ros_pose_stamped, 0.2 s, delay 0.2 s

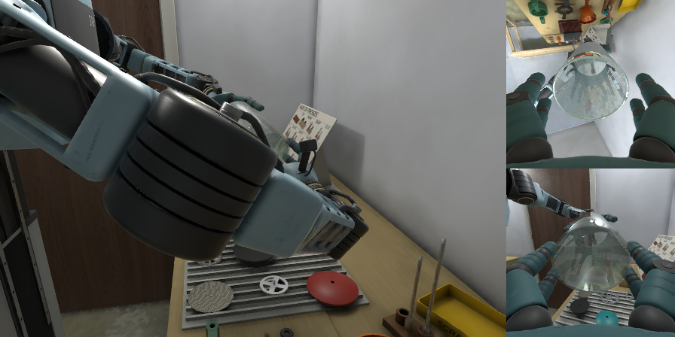R 421 8 1030, -26 92 28, 96 28 -3, 81, tips 19 -47 131, 19 50 131, -19 51 131, -19 -48 132. L 379 161 1070, 27 -93 -26, 96 23 17, 110, tips 19 63 131, 19 -63 131, -19 -62 131, -19 63 131. Base. Camera 284 -582 1201, 17 93 -32, 98 -18 -1
right_pose: {position: {x: 0.4206, y: 0.0081, z: 1.0300}, orientation: {x: -0.370, y: -0.474, z: -0.472, w: 0.645}}
right_gripper: {position: 0.0810}
right_thumb: {thumb_x: 0.0189, thumb_y: -0.0472, thumb_z: 0.1309}
right_index: {index_x: 0.0186, index_y: 0.0500, index_z: 0.1315}
right_middle: {middle_x: -0.0186, middle_y: 0.0508, middle_z: 0.1312}
right_ring: {ring_x: -0.0186, ring_y: -0.0481, ring_z: 0.1316}
left_pose: {position: {x: 0.3789, y: 0.1609, z: 1.0704}, orientation: {x: 0.529, y: 0.590, z: -0.323, w: 0.518}}
left_gripper: {position: 0.1098}
left_thumb: {thumb_x: 0.0188, thumb_y: 0.0628, thumb_z: 0.1312}
left_index: {index_x: 0.0186, index_y: -0.0632, index_z: 0.1311}
left_middle: {middle_x: -0.0186, middle_y: -0.0624, middle_z: 0.1311}
left_ring: {ring_x: -0.0186, ring_y: 0.0629, ring_z: 0.1308}
base: {forward: 0.0000, left: 0.0000, turn_left: 0.000}

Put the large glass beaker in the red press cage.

right_pose: {position: {x: 0.4199, y: 0.0079, z: 1.0314}, orientation: {x: -0.369, y: -0.472, z: -0.473, w: 0.646}}
right_gripper: {position: 0.0662}
right_thumb: {thumb_x: 0.0184, thumb_y: -0.0232, thumb_z: 0.1290}
right_index: {index_x: 0.0206, index_y: 0.0130, index_z: 0.1275}
right_middle: {middle_x: -0.0166, middle_y: 0.0128, middle_z: 0.1272}
right_ring: {ring_x: -0.0166, ring_y: -0.0131, ring_z: 0.1276}
left_pose: {position: {x: 0.3802, y: 0.1547, z: 1.0690}, orientation: {x: 0.528, y: 0.591, z: -0.322, w: 0.518}}
left_gripper: {position: 0.1093}
base: {forward: -0.0001, left: 0.0001, turn_left: 0.000}
